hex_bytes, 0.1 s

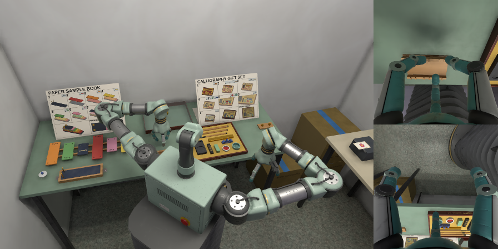R 387 1049 817, 0 100 0, -97 0 26, 142, tips 0 -82 147, 71 41 147, -71 41 147. L -126 1075 1046, 0 100 0, 72 0 70, 45, tips 0 31 147, 27 -15 147, -26 -16 146. Base. Camera 1159, 1 67 74, 100 -1 0

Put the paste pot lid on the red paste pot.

8008008008008008000008008008008008008008008008008DA71B805800800800ADF800800800800800800800800800800800800
